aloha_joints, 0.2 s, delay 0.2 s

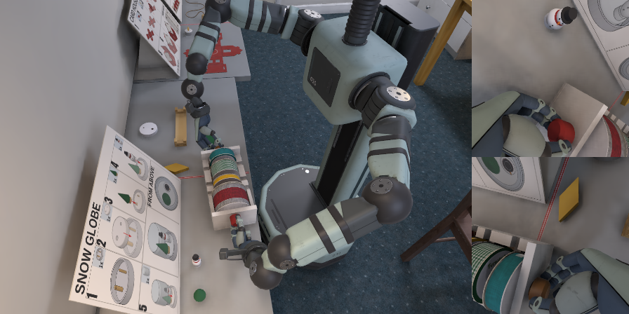R joints 106 30 61 95 34 -29 30, 469 0 65, -49 79 -37, 51 -8 -86, 23, tips 13 21 104, 19 56 105, 3 57 105, -11 50 102. L joints 102 55 51 71 35 -66 24, 503 265 61, -17 -99 0, -15 3 99, 21, tips 13 -21 104, 20 -55 105, 5 -53 105, -8 -35 48. Torso joints 652. Base. Camera 653 647 839, -23 -59 -77, -93 36 0
[1.775, 0.958, 0.883, 1.232, 0.608, -1.152, 0.421, 0.25, 0.013, -0.021, 0.104, 0.020, -0.055, 0.105, 0.005, -0.053, 0.105, -0.008, -0.035, 0.048, 1.843, 0.516, 1.068, 1.654, 0.590, -0.507, 0.526, 0.28, 0.013, 0.021, 0.104, 0.019, 0.056, 0.105, 0.003, 0.057, 0.105, -0.011, 0.050, 0.102, 0.652, 0.000, 0.000, 0.000]

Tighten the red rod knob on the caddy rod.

[1.760, 1.005, 0.915, 1.275, 0.559, -1.102, 0.392, 0.07, 0.015, -0.041, 0.098, 0.018, -0.044, 0.102, 0.005, -0.047, 0.102, -0.008, -0.035, 0.047, 1.798, 0.470, 1.069, 1.509, 0.611, -0.729, 0.561, 0.10, 0.014, 0.035, 0.101, 0.018, 0.047, 0.103, 0.004, 0.053, 0.104, -0.011, 0.050, 0.102, 0.652, 0.000, 0.000, 0.000]
